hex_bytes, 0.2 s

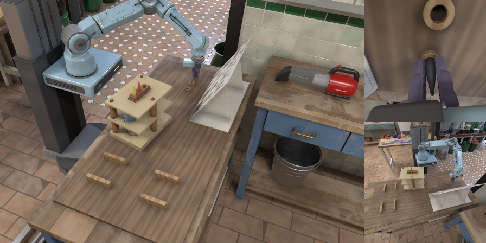R 119 1009 1468, 0 100 -1, -100 0 6, 13. Base. Camera 1049, 3 68 73, 100 -4 0

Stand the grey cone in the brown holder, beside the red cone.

80A804754800800800DF1800800800
